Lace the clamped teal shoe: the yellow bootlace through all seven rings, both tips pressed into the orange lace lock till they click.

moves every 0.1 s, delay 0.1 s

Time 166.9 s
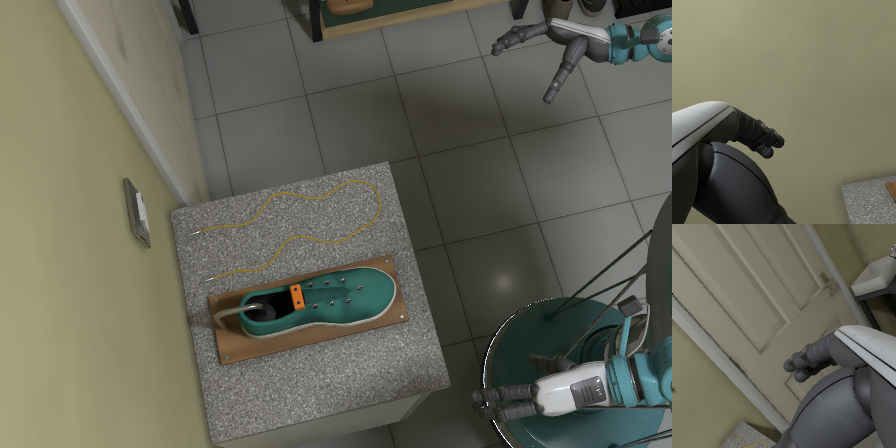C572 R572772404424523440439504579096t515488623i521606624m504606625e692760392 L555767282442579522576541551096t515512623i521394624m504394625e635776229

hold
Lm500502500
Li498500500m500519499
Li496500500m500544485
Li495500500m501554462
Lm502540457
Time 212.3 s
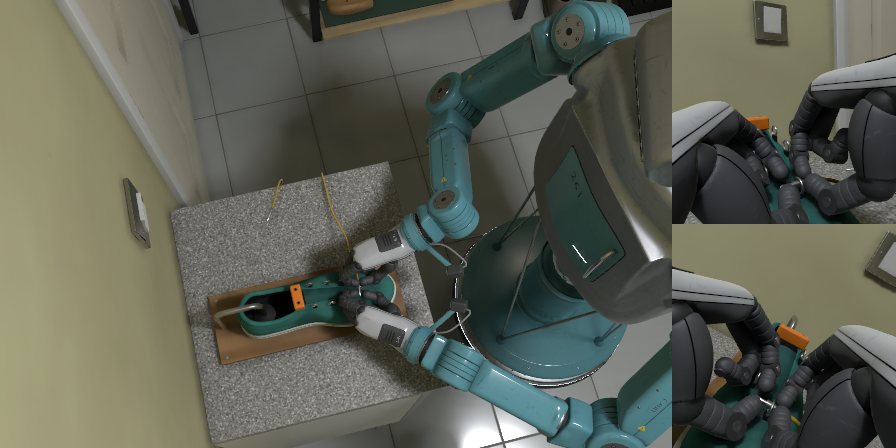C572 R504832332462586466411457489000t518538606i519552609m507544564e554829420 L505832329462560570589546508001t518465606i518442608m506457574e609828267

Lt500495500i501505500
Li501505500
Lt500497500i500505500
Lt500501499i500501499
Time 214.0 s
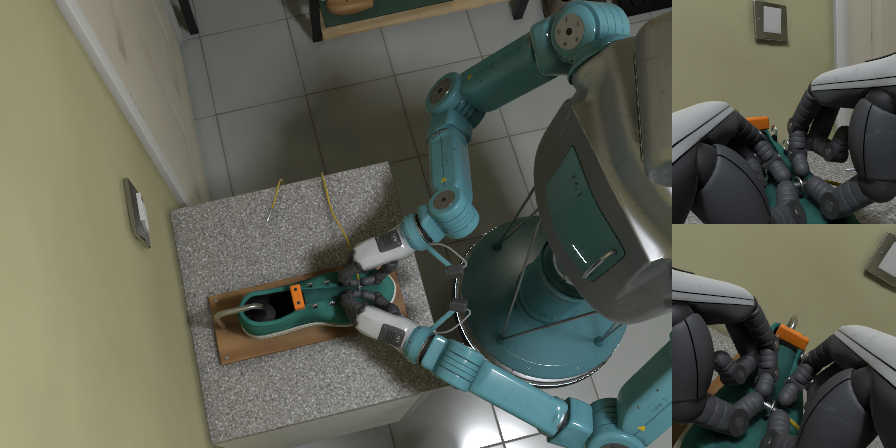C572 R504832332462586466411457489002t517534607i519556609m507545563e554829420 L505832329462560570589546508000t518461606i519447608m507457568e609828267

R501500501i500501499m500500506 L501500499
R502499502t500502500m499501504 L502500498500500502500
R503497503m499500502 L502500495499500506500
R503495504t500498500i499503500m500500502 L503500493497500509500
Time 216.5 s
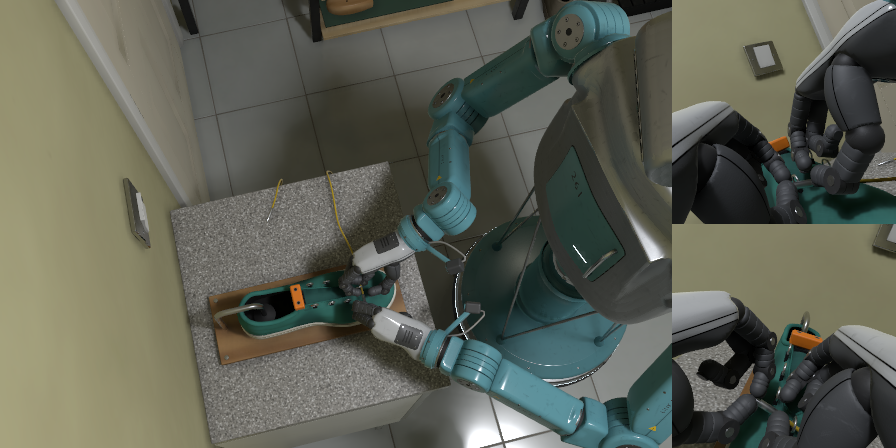C572 R507830326476584451405470495004t517533606i518560608m506544574e555830416 L507829322445567549576565496000t518461606i519447608m507457568e616830267

R499504498
hold
hold
Rt500501500i500499500
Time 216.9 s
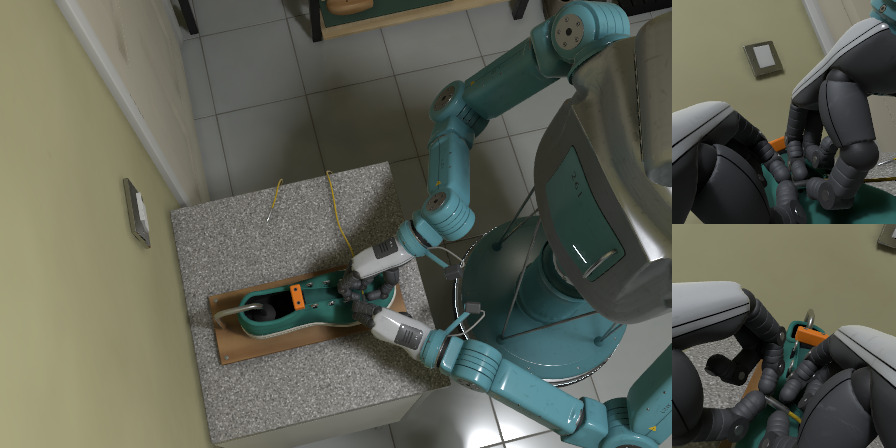C572 R507831325476584450405470495004t517533606i518560608m506544574e555831416 L507829322445567549576565496000t518461606i519447608m507457568e616830267

Rt500505500i500495500
hold
Ri500495500
Ri501495500
Rt500499499i500498499
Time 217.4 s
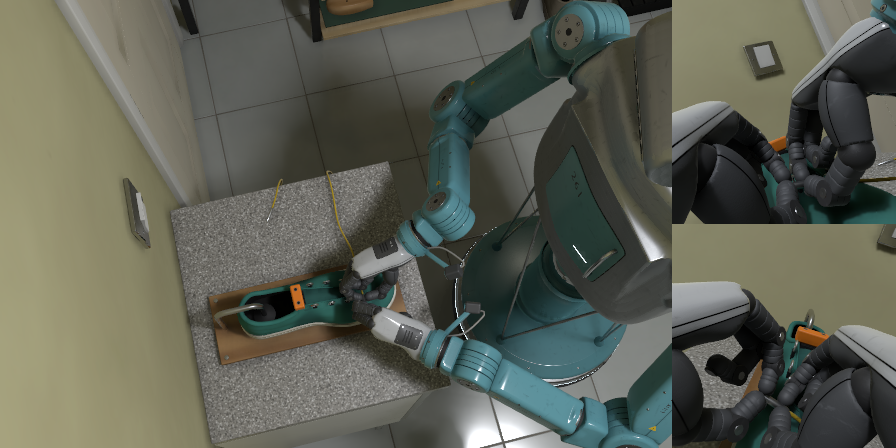C572 R507831325476583450405470495000t517537607i519555609m506544574e555831416 L507829322445567549576565496000t518461606i519447608m507457568e616830267

Rt501502497i501496496m500500498
Rt501506496i501494495m500500497
Rt501507496m500500497
Rt501507497i501493497m500500497
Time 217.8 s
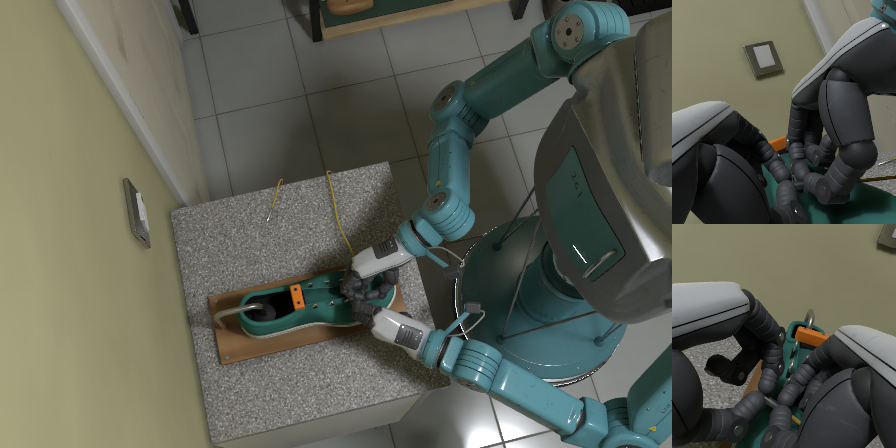C572 R507831325476583450405470495000t518538605i519553607m506544571e555831416 L507829322445567549576565496000t518461606i519447608m507457568e616830267

Rm500500497
Rm500500497
Rt500507497m500500497
Rm500500497
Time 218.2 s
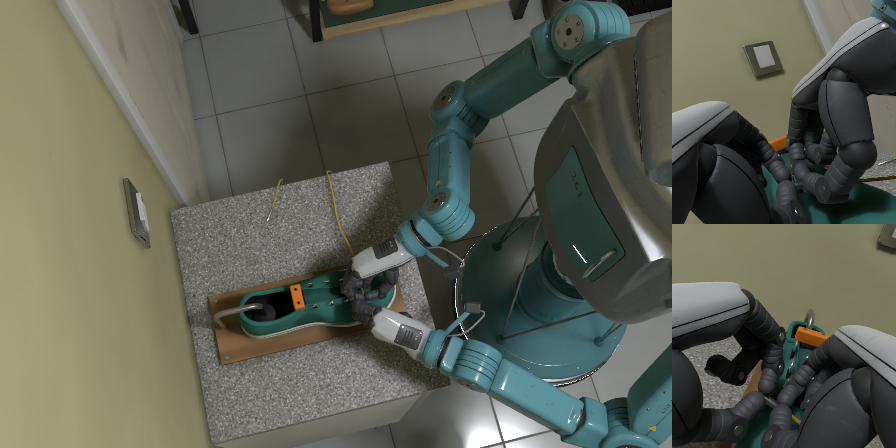C572 R507831325476583450405470495000t518538605i519553607m507544568e555831416 L507829322445567549576565496000t518461606i519447608m507457568e616830267

hold
Rt501508496i502492496m500500497
Rt502513492i503488492 Lt500499500i500501500
Rt502516490i502485489m500501498 Lt500501500i500499500
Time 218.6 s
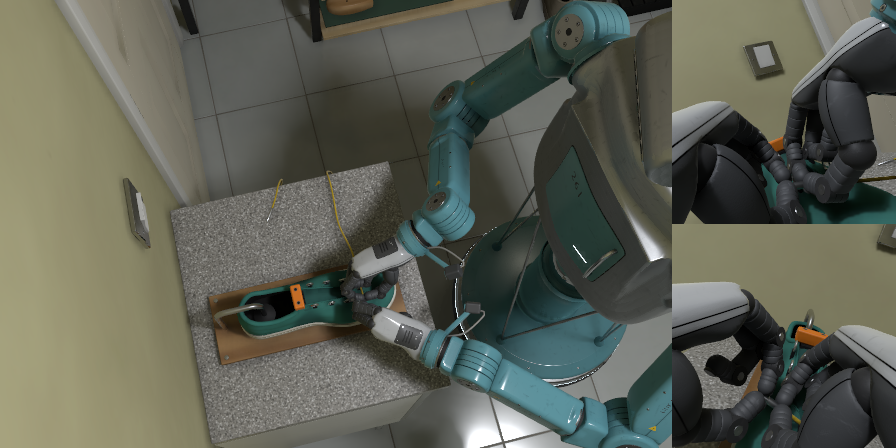C572 R507831325476584451405470495000t518539606i521553608m507544564e555831416 L507829322445567549576565496000t518461606i519447608m507457568e616830267

Rt502516490i501484489
Lt500502500i500498500
Rm500500499 Lt500502500i500498500
Lt500501500i500499500
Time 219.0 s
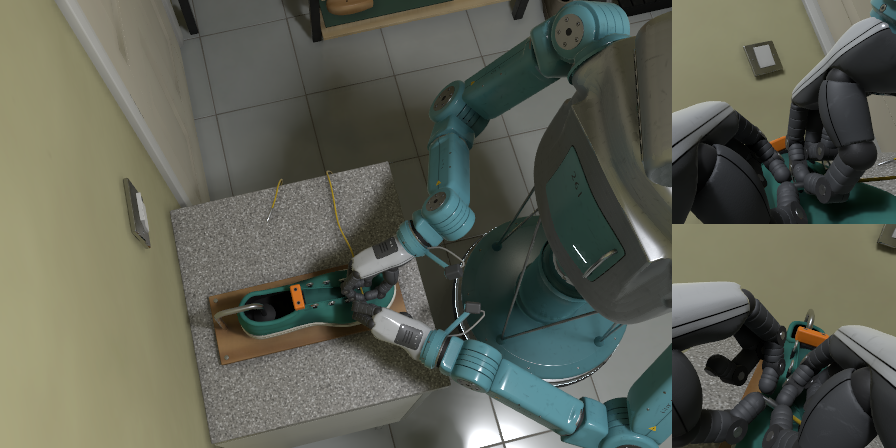C572 R507831325476583450405470495000t517539606i519552608m507545563e555831416 L507829322445567549576565496000t518464606i519445608m507457568e616830267

L501499497t500502500i499496500m500500502
L502497492t500501500m500500505
R501494498499501503500 L504493482503499498500m500500502
R502487495497501508500 L506490474507497495500m500500502
R503480491495501513500 L506490471510495493500m500500502
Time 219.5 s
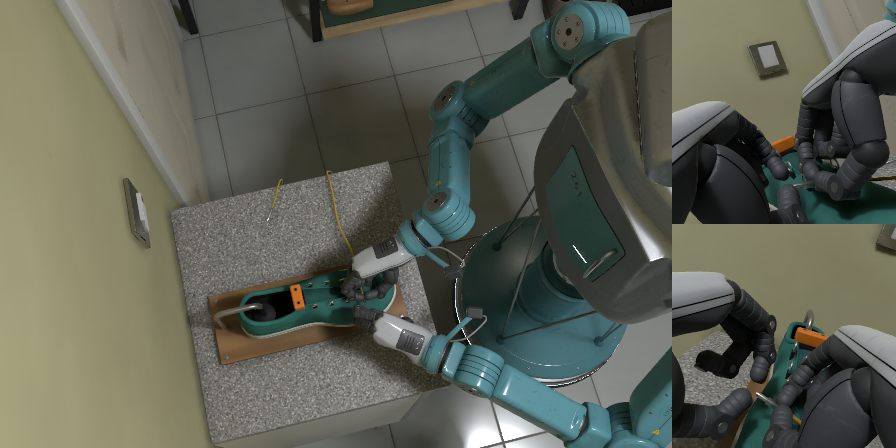C572 R507830325473582450406467496000t517539606i519552608m507545563e556831415 L509827317446567551577564499001t518465606i518441608m507457571e618828263

R503476490494502515500 L505492474513494491500
R502476491495502514500 L503493481515495492500m500500502
R502479493497501511500 L502494487515497493500
R499485498503501504500e491493493 L499497495512500495500
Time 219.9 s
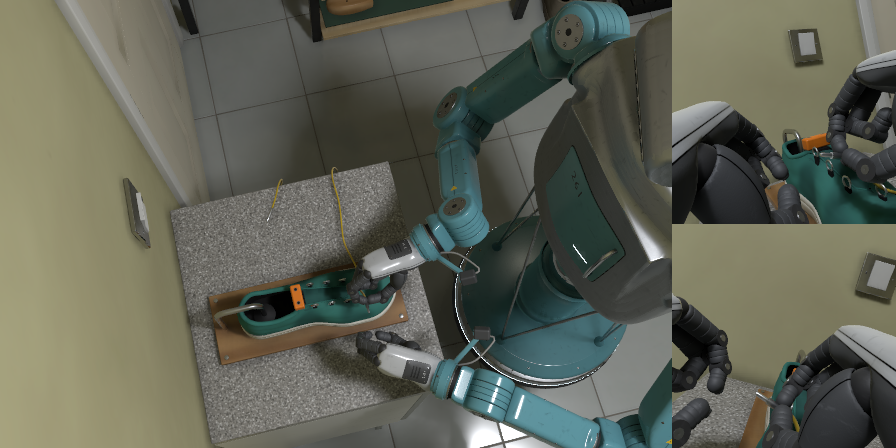C572 R508820321457572445414449501000t517539606i519552608m507545563e557831412 L511823307449562559583553516001t518465606i518441608m507457573e621827260

R495492503511501496500e485488489 L495498503509502498500
R493496506515501491500e483486486 L493499508506503499500
R494497507516501490500 L493499510505503500500
R494497507517502490500 L493500510505503500500
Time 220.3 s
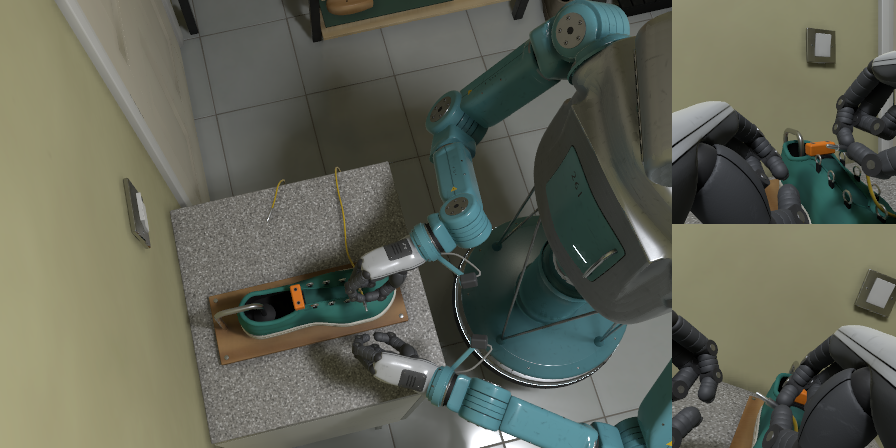C572 R506817322460581457411454494000t517539606i519552608m507545563e551826407 L509822309453556568586547520001t518465606i518441608m507457573e618826259

R493498507517502490500 L492499510505503499500
R492499508517502489500 L492500510505503499500
R491502509517502489500 L492501509506503499500
R491505510517502490500 L492502508506504499500
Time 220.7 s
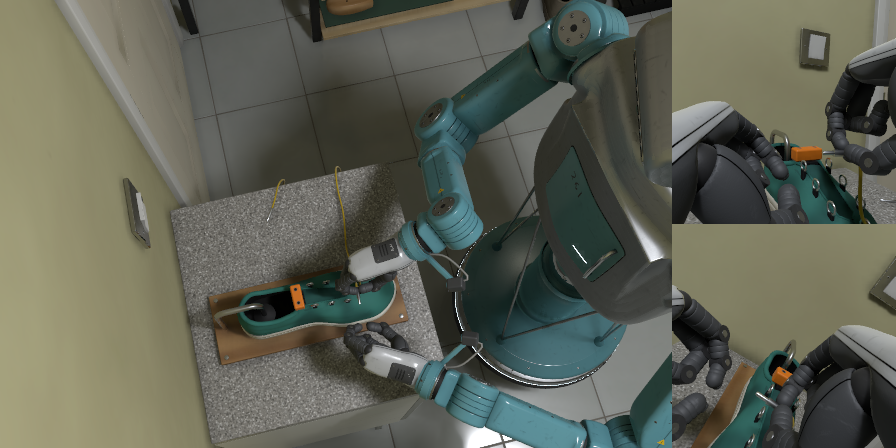C572 R503817326473594480405470488000t517539606i519552608m507545563e545819399 L506822313457551574587545520001t518465606i518441608m507457573e614825260

R491509510516502490500 L492502507506504500500
R491513510515501490500 L491503508506503500500
R492517510514501491500 L491505510506502499500
R495519506510501494500 L493507511504502499500
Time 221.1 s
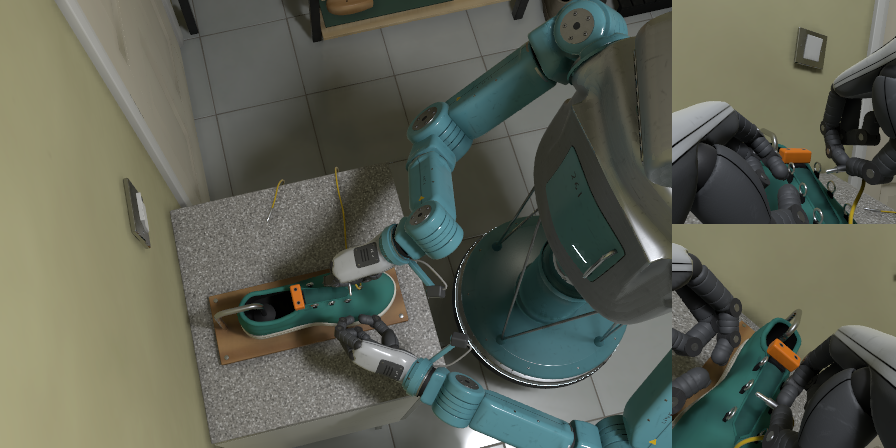C572 R500821331487599503402488485000t517539606i519552608m507545563e542814396 L502823317461545581588543519001t518465606i518441608m507457573e609823261

R498518502 L495510510
R500514499501500500500 L498510509
R500509499 L499509506
R500505499 L500505503
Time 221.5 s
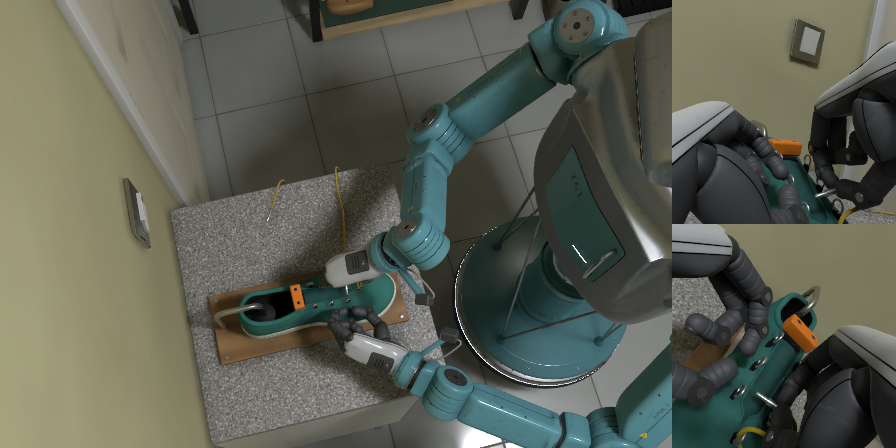C572 R499828333491599509402492485000t517539606i519552608m507545563e543815396 L501827321463543582589542519001t518465606i518441608m507457573e608825264

R500502499t503517489i504483488 L500502501
L500501500
hold
hold
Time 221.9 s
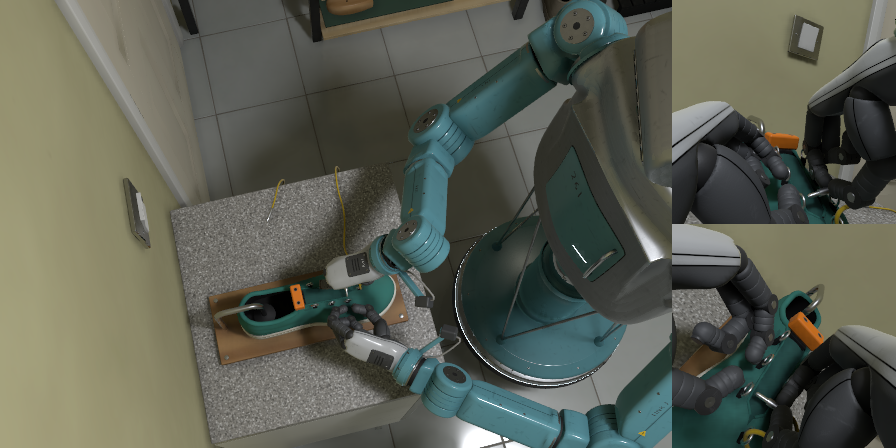C572 R499829332491599509402492485000t517539606i519552608m507545562e544815396 L501828322463543582589542519001t518465606i518441608m507457573e608825264

hold
hold
hold
hold
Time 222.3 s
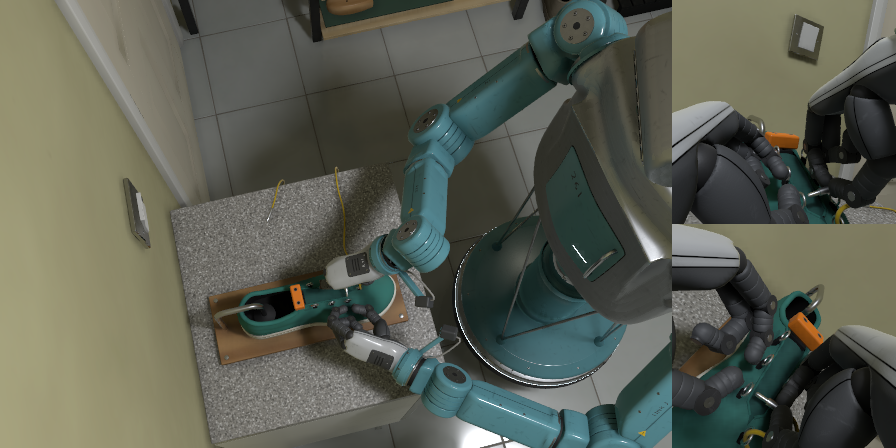C572 R499829332490599509402492485000t517539606i519552608m507545562e544815396 L501828322463543582589542519001t518465606i518441608m507457573e608825264

hold
hold
R500501499501500500500
R500502497502500500500
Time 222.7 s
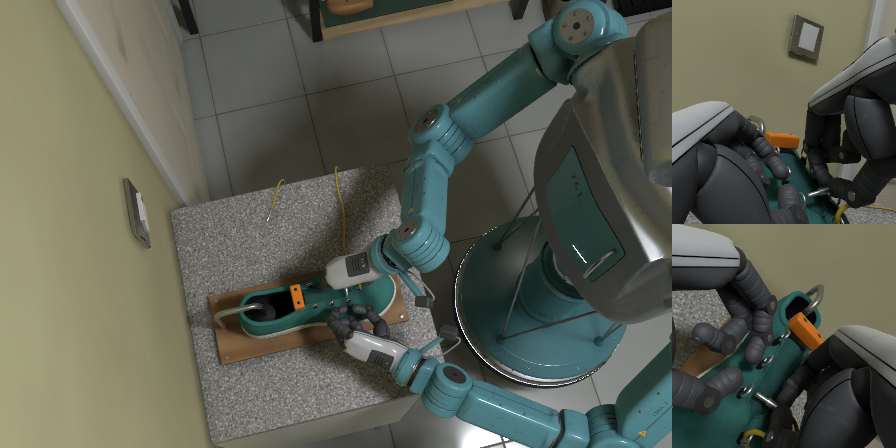C572 R499829332490599509402492485000t517539606i519552608m507545562e544815395 L501828322463543582589542519001t518465606i518441608m507457573e608825264

R501503495501500500500 L500502501
R501503495499500501500 L499504502
R501503495496500501500 L499506503
R501502496495499502500 L499506503
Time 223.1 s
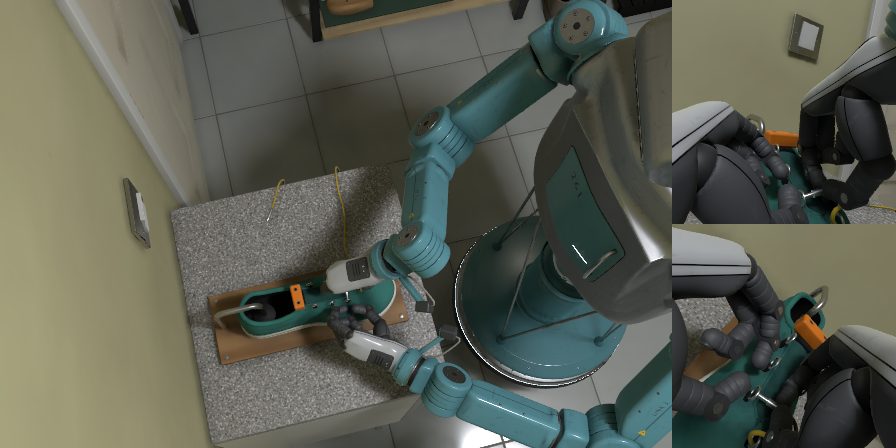C572 R500830330490599509402491485000t517539606i519552608m507545562e544816394 L500829322463543582589541519001t518465606i518441608m507457573e608825265

R501502496494499503500e501504507 L499506503
R501502495493499503500 L500505503
R501502495494499502500 L500504502
R501501496496500501500 L500502501
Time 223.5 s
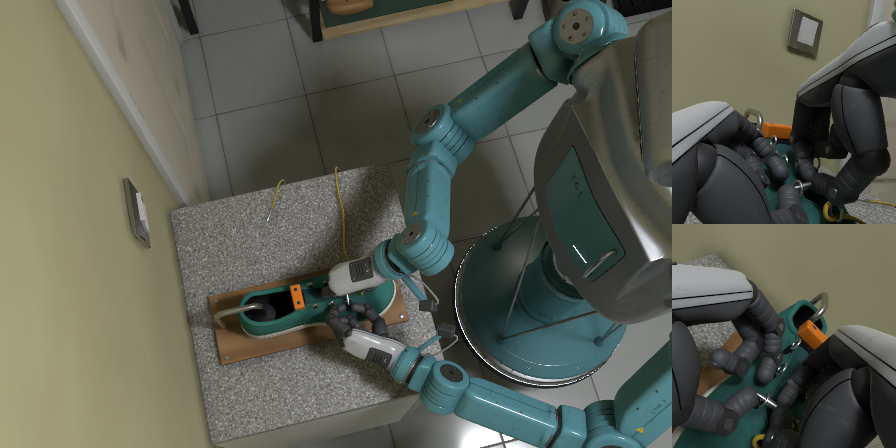C572 R500831328486599500402486484000t517539606i519552608m507545562e545818397 L500831323463543582589542519001t518465606i518441608m507457573e608826266

hold
hold
hold
hold
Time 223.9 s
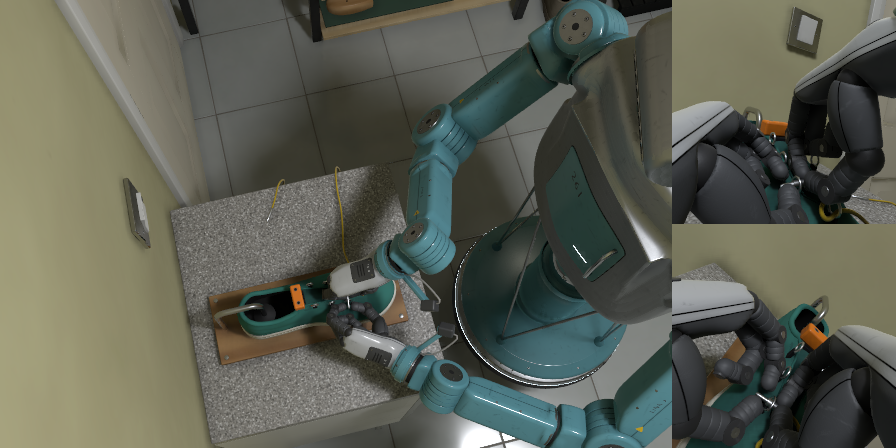C572 R500831327486599498402485485000t517539606i519552608m507545562e546818397 L500831324463543582589542519001t518465606i518441608m507457573e607826266

hold
Lt500496500i501504500
Li501505500
Li501505500
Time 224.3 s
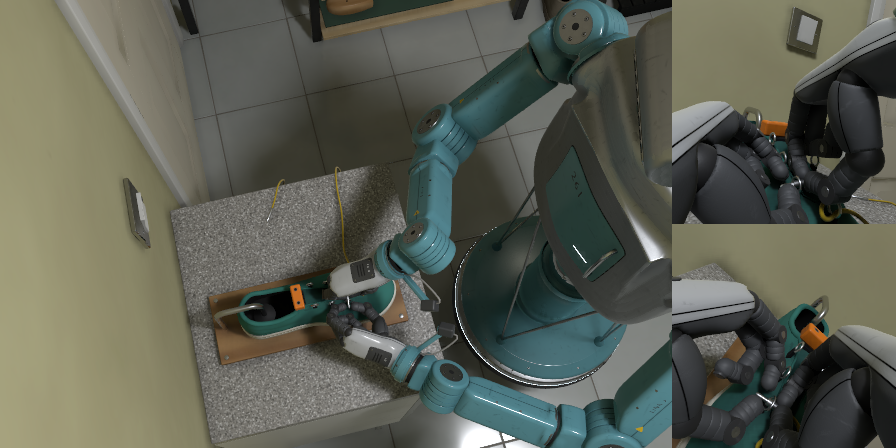C572 R500831327486599498402486485000t517539606i519552608m507545562e546818397 L500831324463543582589542519000t518463606i519443608m507457573e607826266

Lt500503500i500505500
Lt500501499i500501499
Lt500499498m500500497
Lt500499499
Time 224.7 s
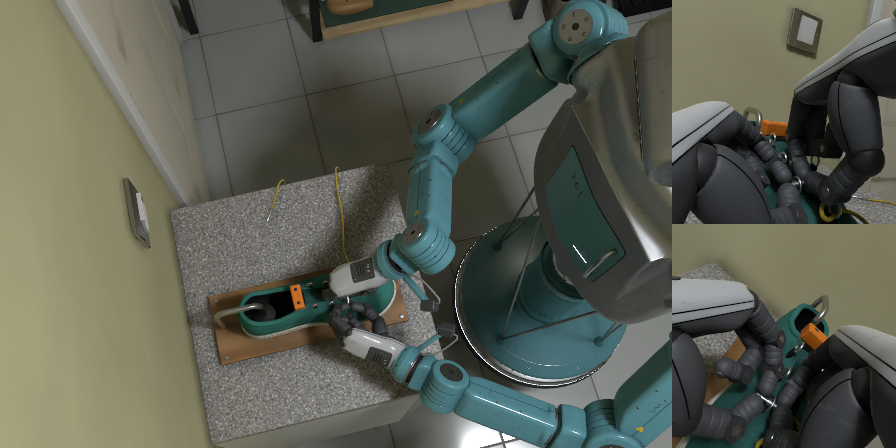C572 R500831327486599498402486485000t517539606i519552608m507545562e546818397 L500831323463543582589542519000t518463606i519447607m507457573e607826266

Lt500498500i500502500m500500497
Lt500498500m500500497
hold
Lt500498499
R500500500 Lt500497499i500502499
Rt503517490i504484489m500500501 Lm500499499
Rt502511494i502491493m500500503
Rt501503499i500500498m500497506
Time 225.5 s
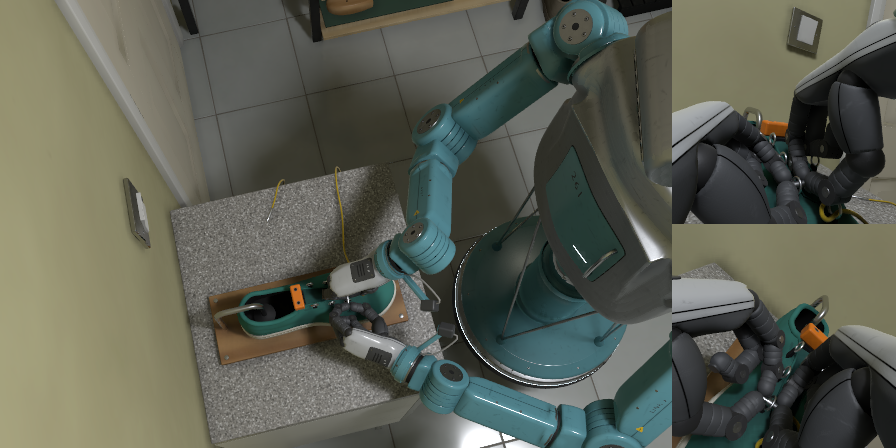C572 R500831327486599498402486485000t517539606i519552608m507545563e546818397 L500831323463543582589542519000t518462606i519448608m507456568e607826266

Rt500498500i499505499m500499510 Lm500500499
Rt500498500m500499508
Rt500497501i499504500
Ri500501500
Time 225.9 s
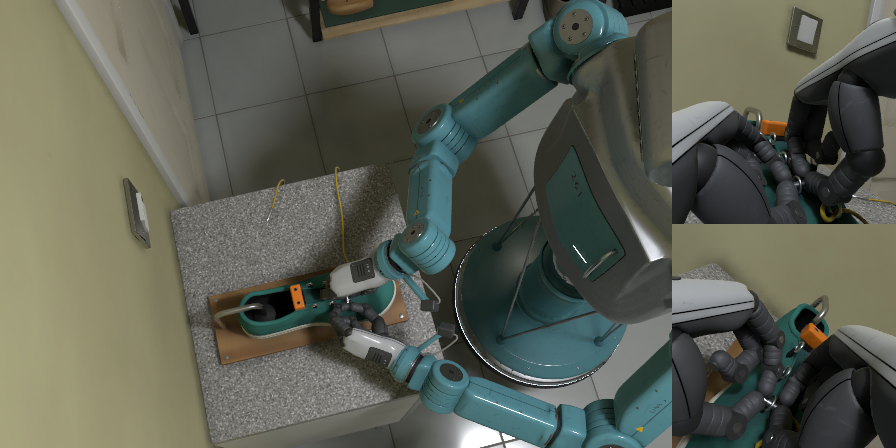C572 R500831327486599498402486485000t517537606i519557607m507543573e546818397 L500831324463543582589542519000t518462606i519447608m507456567e607826266

R501500501t501499500m499501501 L500500499
R502498502i500499500 L501501497m500500501
R502495503 L501501494499500500500
R501492503499500503500t500497500i500503500 L502501492499500499500
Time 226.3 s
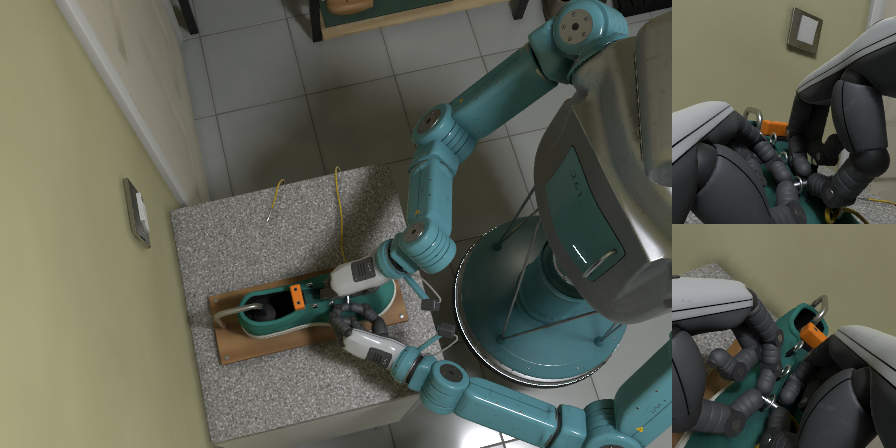C572 R500830328486599498402486485000t518536606i518558608m506543574e545818397 L500831323463543582589541519000t518462606i519447608m507456567e608826266

R502490502497500508500 L501501491499500499500
R503492502496499513500 L501501493499500499500
R504494501495499516500 L501501494499500499500
R504496501494499518500 L501500495498500499500
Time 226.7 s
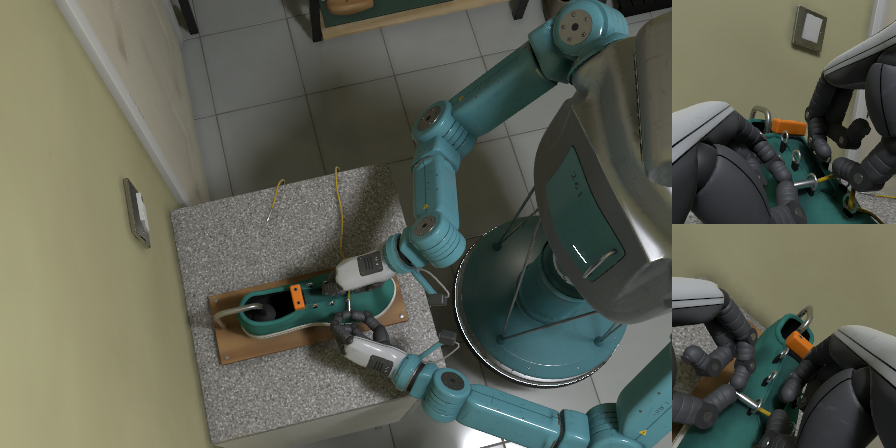C572 R501827329472596493405472485004t518534606i519560608m506544574e546821402 L501832319463545581590541518000t518462606i519447608m507456568e609825264

R505498500493500519500 L500499494497501498500
R505499499493500519500 L499499495496501498500e496490490
R505500497494499518500 L499498495495502497500
R505501496494499518500e504506511 L500498496494502496500
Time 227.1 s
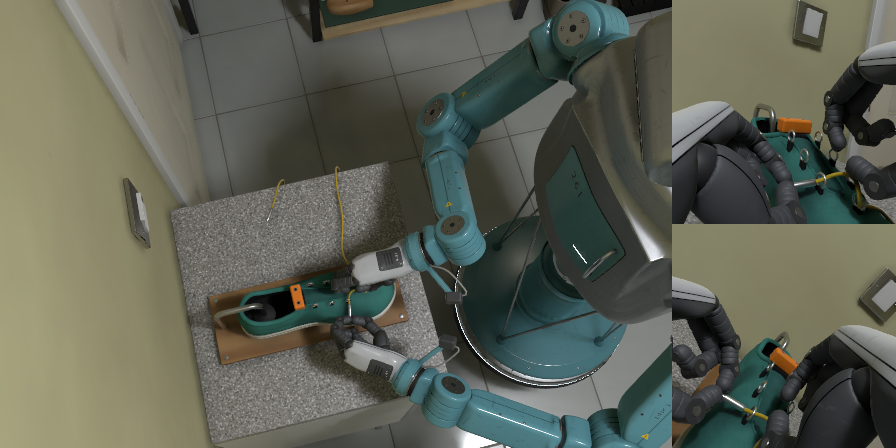C572 R502825328448584485417446489004t518533606i519561608m506544574e550825408 L501832317465550580591539515000t518462606i519447608m507456568e607822260

R505501495494500518500 L500497497493502496500
R505502496495500517500 L499497497493502496500
R504502496496499513500 L499497497494502496500
R502501497497499509500 L499498498496501497500
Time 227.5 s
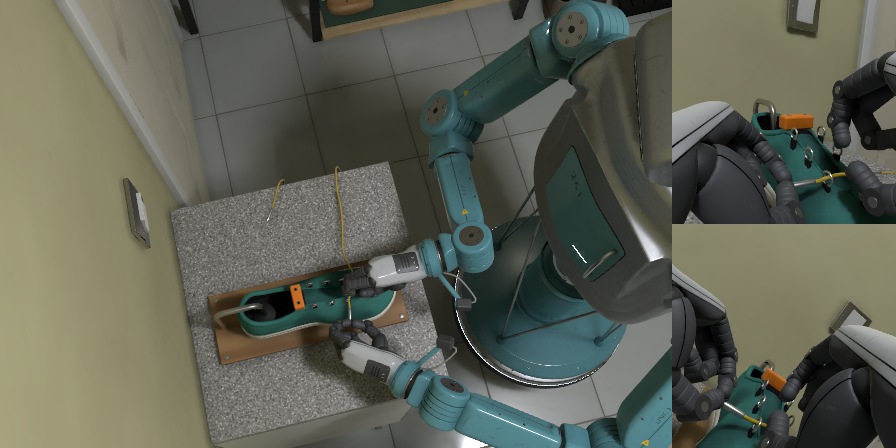C572 R503825326429567478433426493004t518533606i519561608m506544574e552827410 L501831316471559575593535509000t518462606i519447608m507456568e605818258

R501500499
hold
hold
hold
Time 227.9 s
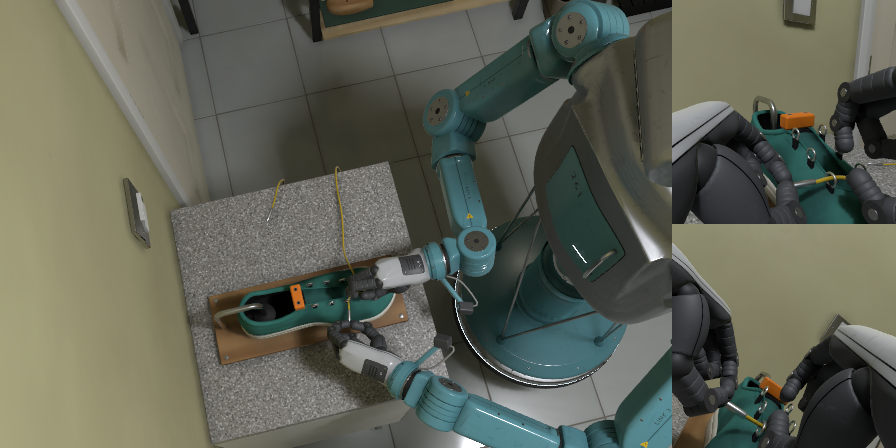C572 R504825325426563476437423494004t518533606i519561608m506544574e552828411 L501831315472561574594533508000t518462606i519447608m507456568e604817257

R499501498500501497500
R498502495500502493500
R496503492501502489500
R495505491502503486500
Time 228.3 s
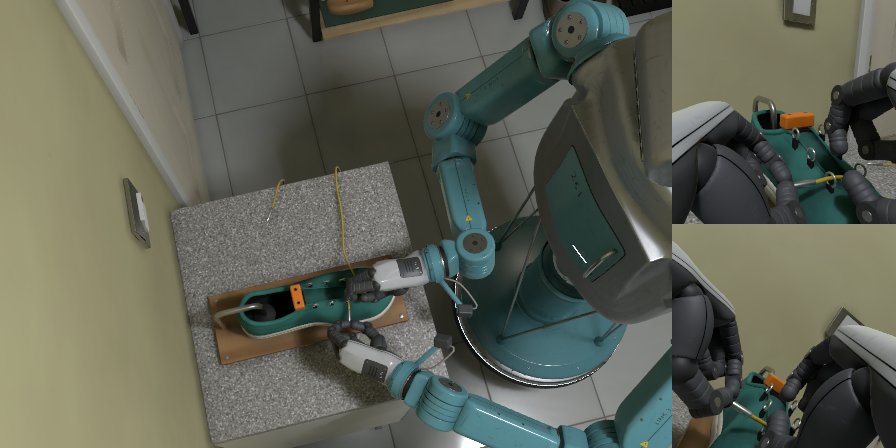C572 R503826324431569478430429495004t518533606i519561608m506544574e552827407 L501831315472561574594533508000t518462606i519447608m507456568e604817257

R495507490502503485500
R494508489501502487500e498494483
R494508492500501492500
R495507496
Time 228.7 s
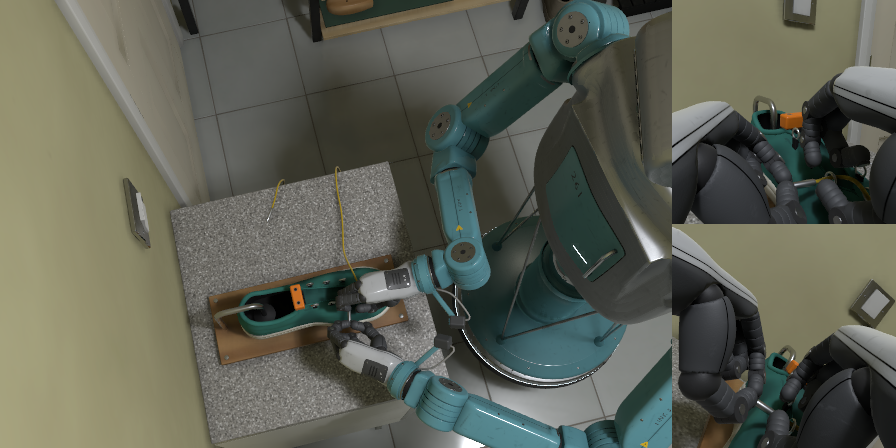C572 R501830320444581482418442496004t518533606i519561608m506544574e552826401 L501831315472561574594533508000t518462606i519447608m507456568e604817257

R497505498500500500500
R498503499
hold
R499500500
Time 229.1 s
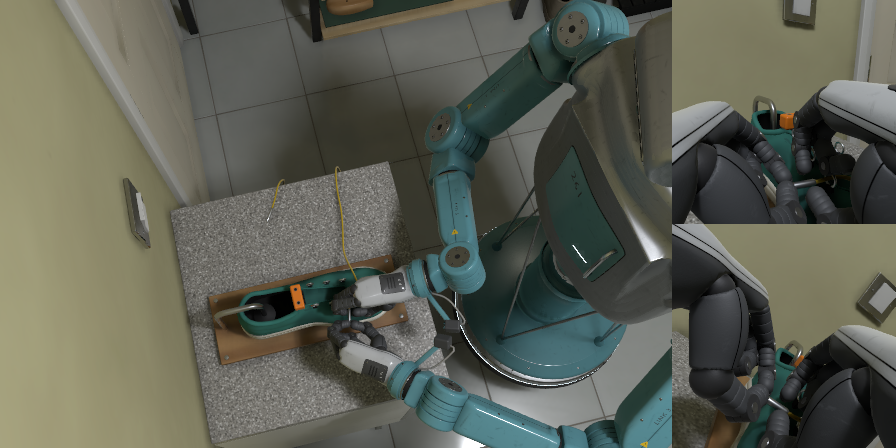C572 R500831319444581482418442496004t518533606i519561608m506544574e552826400 L501831315472561574594533508000t518462606i519447608m507456568e604817257

Rt500503500i500498500
Rt500505500i500495500
hold
Ri500495500
Ri501495500
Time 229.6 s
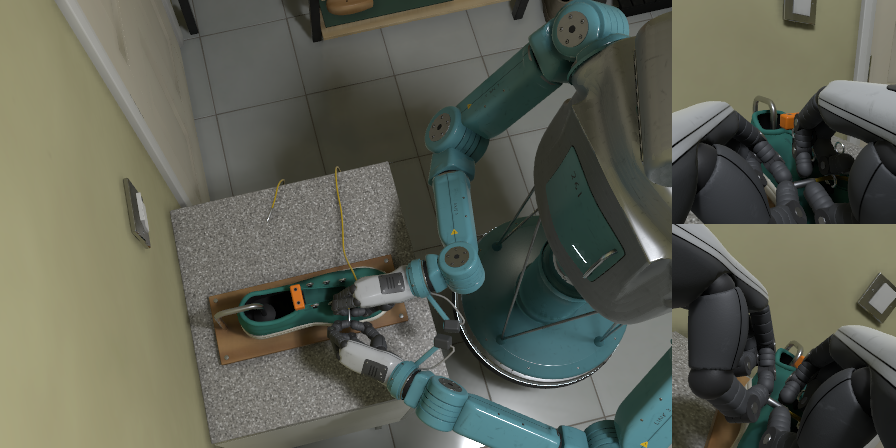C572 R500831319444581482418442496000t518538606i519556608m506544574e552826400 L501831315472561574594533508000t518462606i519447608m507456568e604817257

Rt500496500i501495500
Rt500499499i500499499 Lt500499500i501503498
Rt500501498i500499498m500500498
Rt500505498i500497498m501500497
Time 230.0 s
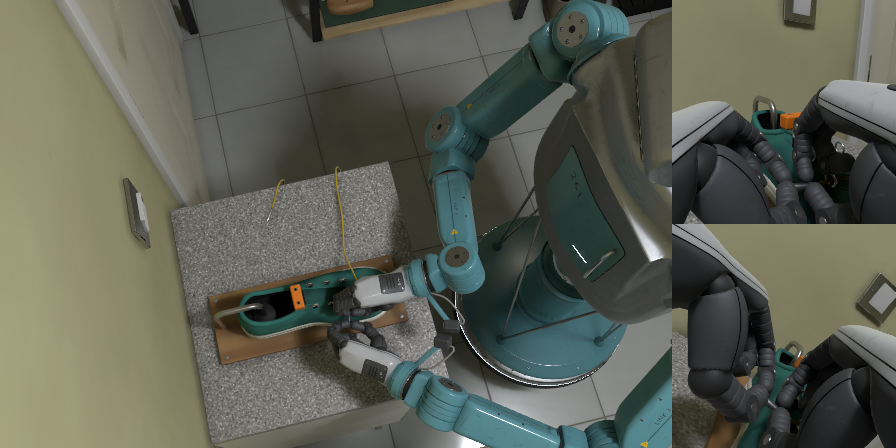C572 R500831319444581482418442496000t518536606i519553608m506544574e552826400 L501831315472561574594533508000t518462606i519448608m507456568e604817257

hold
Rt501505498i501496498m500500497
Rt501506497i501495497m500500497
Ri501494497m500500497
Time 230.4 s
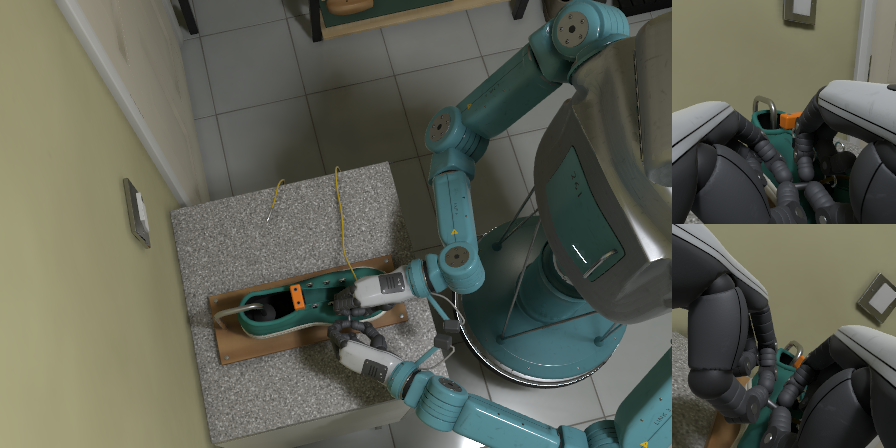C572 R500831319444581482418442496000t518537606i519553608m506544570e552826400 L501831315472561574594533508000t518462606i520448608m507456568e604817257

Rt500507497m500500497 Li500502499
Rt501508496i502493496 Lt500499500i500501500
Rt501509496 Lt500501500i500499500
Ri501492495 Lt500502500
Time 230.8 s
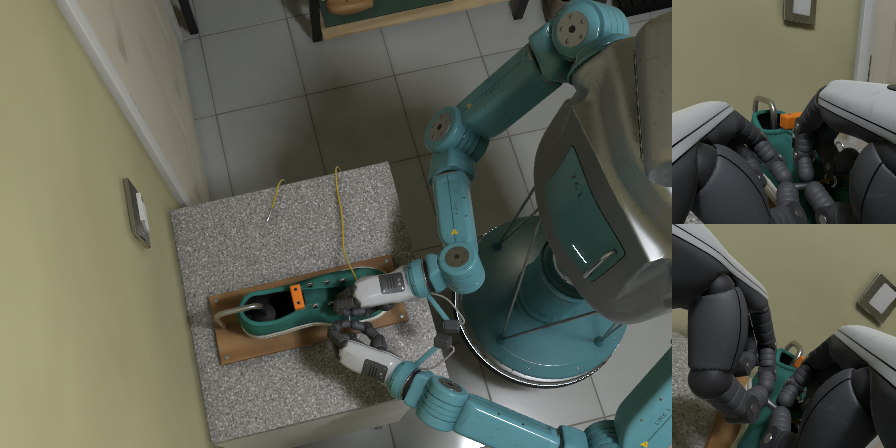C572 R500831319444581482418442496000t518537606i521553608m507544567e552826400 L501831315472561574594533508000t518462607i519448608m507456568e604817257

Rt501509495i500491494 Lt500502500i500497500
Rt501509495i500490494 Lt500502500
Lt500501500i499496500m500500502
Rt501510494i502490493 Lt500499500m500500504
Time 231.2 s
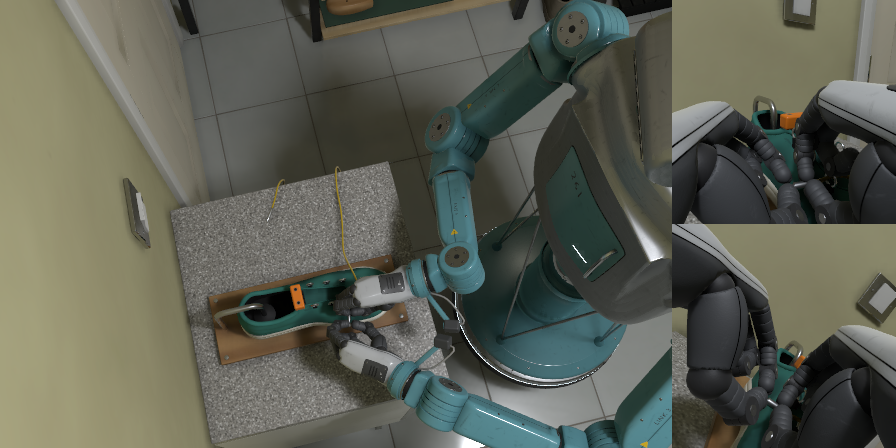C572 R500831319444581482418442496000t517538606i519553608m506544567e552826400 L501831315472561574594533508000t517464607i519445608m507456568e604817257

L500500499t500501500i499497500m499500505
Rt502511494i502488492m500501499 L501500495m499500502
R500499500 L502498489t500501500m500500502
R501491497497498500500t502512493i502488491 L504491479499499502500
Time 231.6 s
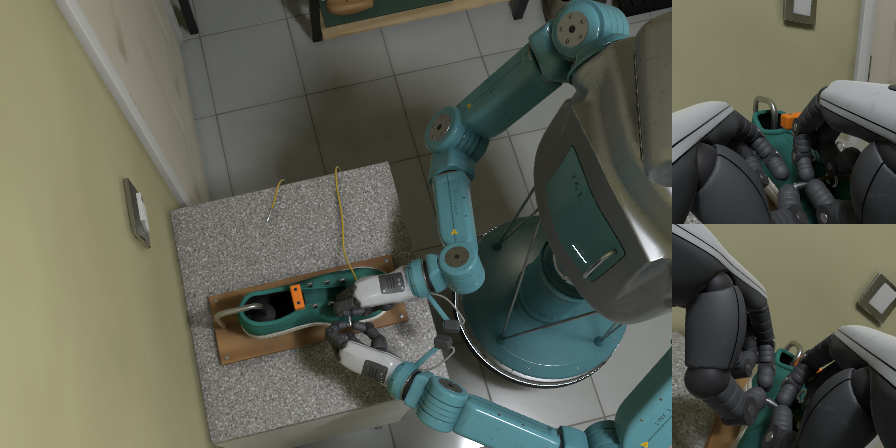C572 R500831319444581482418442496000t517538606i519552608m506544566e552826400 L501831314472561574594533508001t517465607i518442608m506456572e605817256

R502480493493496499500 L506482472499497504500m500500502
R504469489489494499500t502513492i503487490m500500499 L508473472498495505500
R505462487487492499500e493493499 L510468476497494506500
R505458486485491499500t502514492i503486490m500500499e492492498 L510466479497493507500
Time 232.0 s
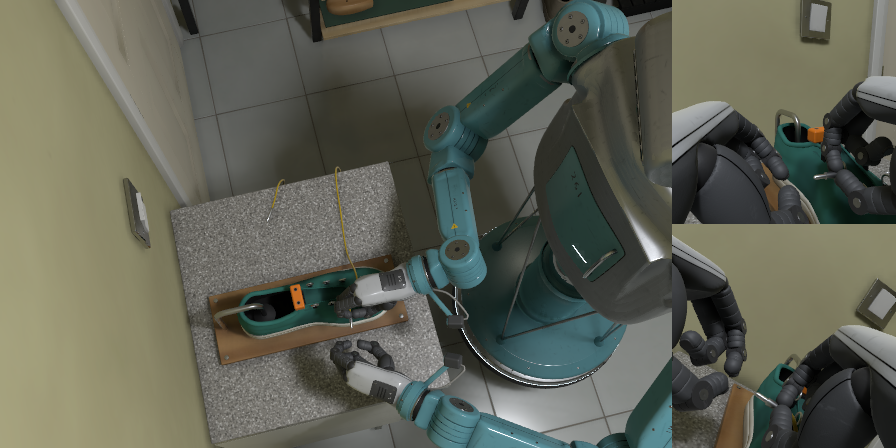C572 R501822315446578469418443497000t518538606i519552608m507545565e551824400 L503822303465561571591539512002t517465607i518441608m506456574e611813250

R504459486485492499500t502515491i503485489m500500499e493492496 L509467481496493508500
R504463486486494498500 L507471485495493507500
R503470492488497498500t503516490m500500499 L506476489495493505500
R500483512493505499500i503484488 L502489498496495502500
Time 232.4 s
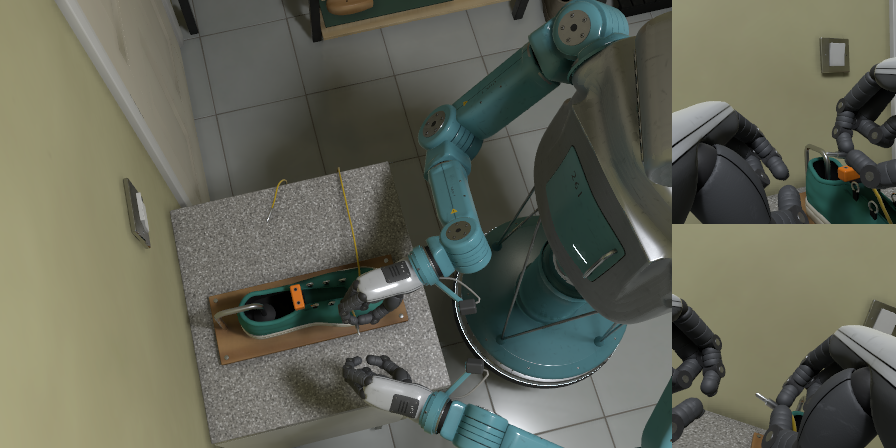C572 R503805309452571448417444501000t517538606i519552608m507545564e549821397 L506809295452561563585549518002t517465607i518441608m506456574e617812247

R496497533500513499500 L497501506497497499500
R493505545505517499500e500505513 L493508513497497498500
R491508549507518501500e498504517 L491510517497497498500
R488515548509516503500e500506522 L488511525496496498500
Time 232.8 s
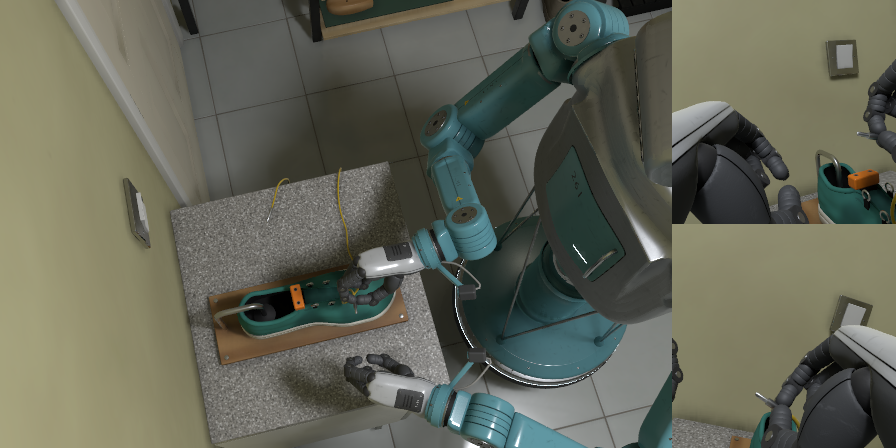C572 R501803323444571457418445515000t518538606i519552608m507545564e549823402 L505810298449565557585549520002t517465607i518441608m506456574e613816251

R487524544510514505500e503509527 L483511533495495497500
R486534536510511506500e505510529 L479509542494494496500
R487539528509507506500e506509529 L478507545494494496500
R487534517507500505500e504505528 L483506537495495498500
